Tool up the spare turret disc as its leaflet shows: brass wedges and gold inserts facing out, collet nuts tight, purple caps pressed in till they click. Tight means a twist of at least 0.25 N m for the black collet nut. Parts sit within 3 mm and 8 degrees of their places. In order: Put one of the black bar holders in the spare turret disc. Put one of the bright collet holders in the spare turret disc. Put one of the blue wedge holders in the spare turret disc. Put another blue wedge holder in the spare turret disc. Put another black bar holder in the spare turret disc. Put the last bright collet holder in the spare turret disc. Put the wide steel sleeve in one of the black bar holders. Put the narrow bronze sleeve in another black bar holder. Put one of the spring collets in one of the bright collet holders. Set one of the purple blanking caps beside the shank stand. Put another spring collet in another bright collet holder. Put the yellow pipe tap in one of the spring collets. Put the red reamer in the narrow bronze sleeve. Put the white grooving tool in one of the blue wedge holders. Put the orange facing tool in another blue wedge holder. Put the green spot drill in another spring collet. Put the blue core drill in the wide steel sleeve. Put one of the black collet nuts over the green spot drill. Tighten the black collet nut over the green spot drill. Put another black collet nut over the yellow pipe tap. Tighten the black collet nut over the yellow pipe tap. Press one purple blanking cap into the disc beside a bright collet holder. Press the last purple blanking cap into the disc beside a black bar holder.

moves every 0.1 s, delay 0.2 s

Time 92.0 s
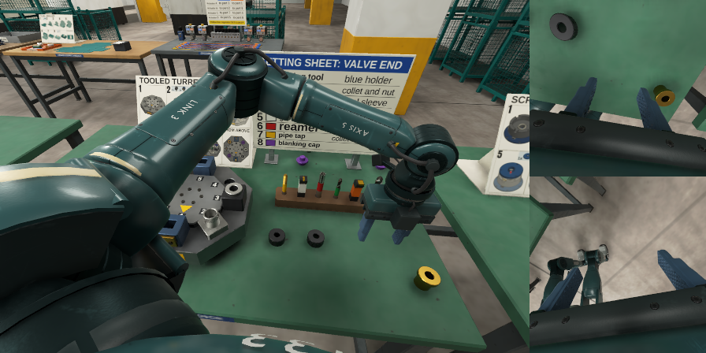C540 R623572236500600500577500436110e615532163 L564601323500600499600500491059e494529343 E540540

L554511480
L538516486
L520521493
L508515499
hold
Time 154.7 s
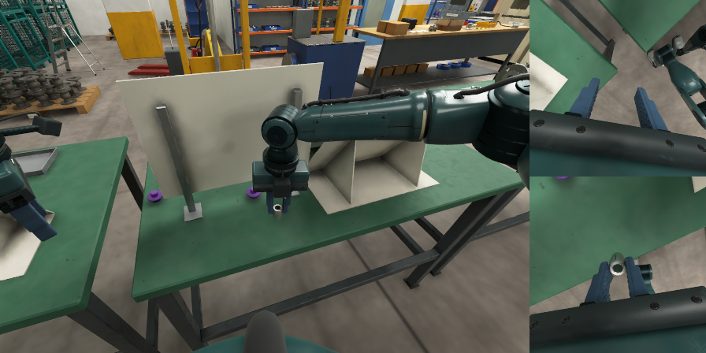C540 R511597341500600501600500506023e579525312 L408575313500600500575500434052e366535252 E500540

R538468464e544483474
R538468465e542485471
R536471467e539488470
R531474472e532491472
R522481480
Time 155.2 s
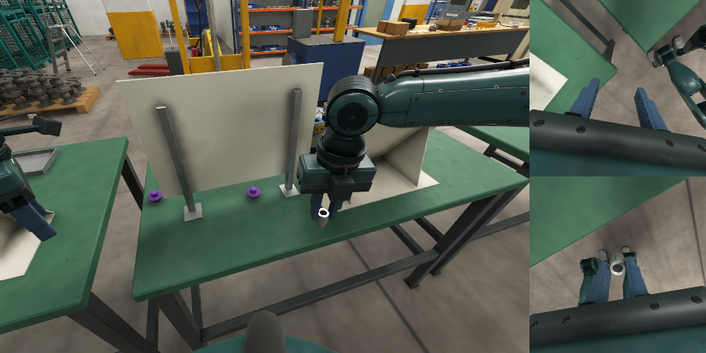C540 R531580323500600501600500506023e602516298 L408575313500600500575500434052e366534252 E500540

R514488487
R506495494
R502498498
hold
hold
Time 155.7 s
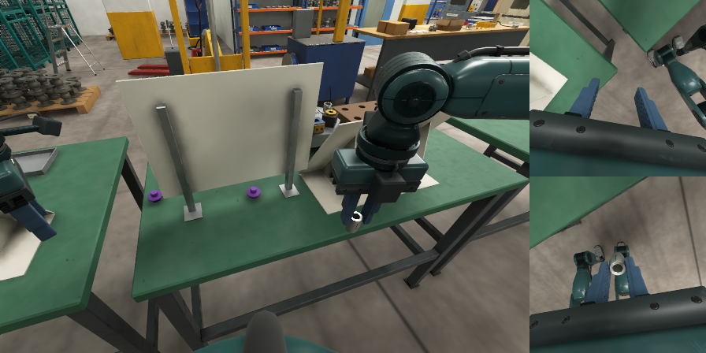C540 R538575317500600500600500506023e608515292 L408575313500600500575500434052e366534252 E500540

L505502504501499500508
L512506508503496500500
L523511515507492501500
L533515522510489502500
L541518528512486502500
L545520531513484501500e517491543
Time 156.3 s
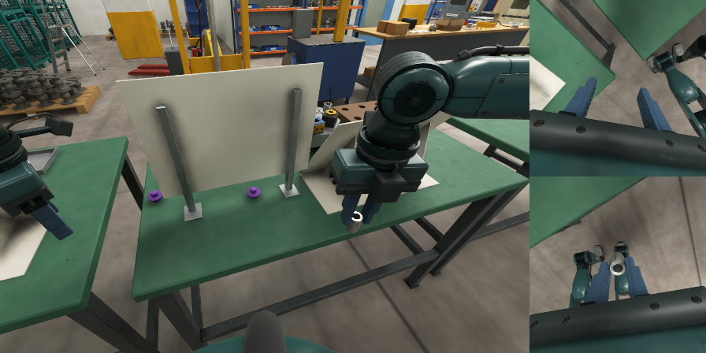C540 R538575317500600500600500506023e608515292 L415578318499600507580505441060e368533259 E500540

L546520531513484500500e522490546
L546520531514485500500
L545520531514485500500
L545519530514485499500
L545518530515485498500
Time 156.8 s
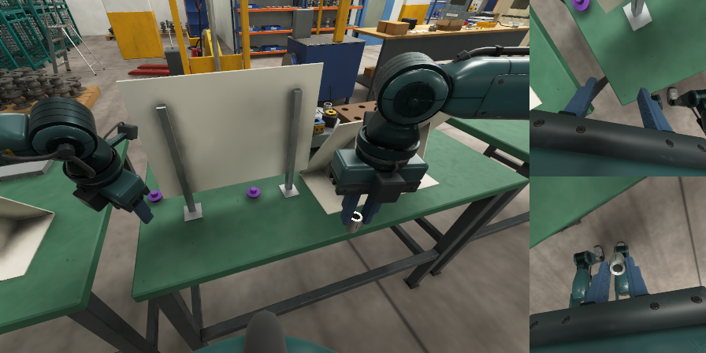C540 R538575317500600500600500506023e608515292 L438589334492596528593518467060e380530284 E500540

L544518530515486497500
L543518530515487497500e544511537
L543518530515487497500e545512533
L544517530515487496500e550516530
L544518530515487495500e549520525
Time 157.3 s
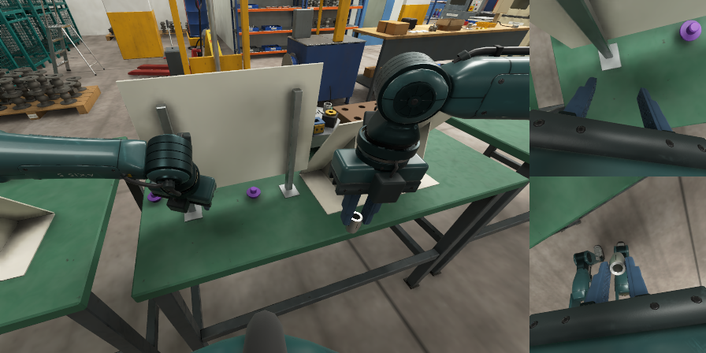C540 R538575317500600500600500506023e608515292 L461599349485586548598519497060e402535305 E500540

R500500500 L544517530516488495500
L544518530516488495500
L541515528515489494500
L536514524514491495500
L525509518510493497500
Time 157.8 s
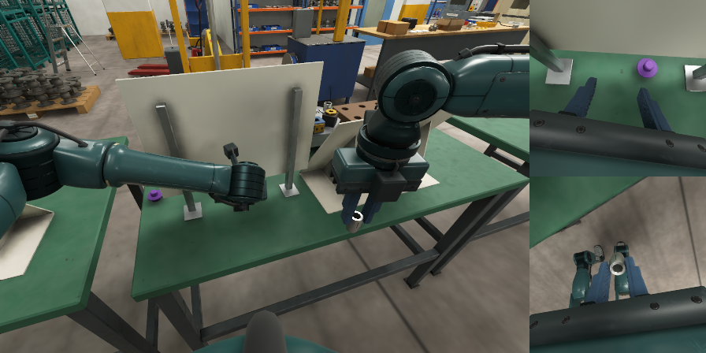C540 R538574317500600500600500506023e608515292 L484608365479572566597508523060e429546315 E500540

L516506512506496498500
L506502506504498499500
hold
hold
hold
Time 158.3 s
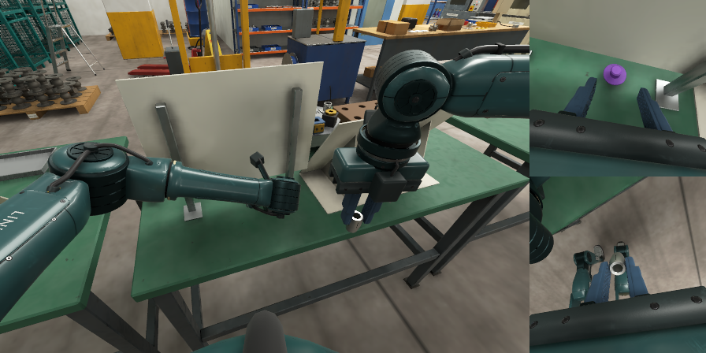C540 R538574317500600500600500506023e608515292 L494612372475564573595500532060e439551315 E500540

hold
hold
L498504504
L495509508
L493514512
L492516515
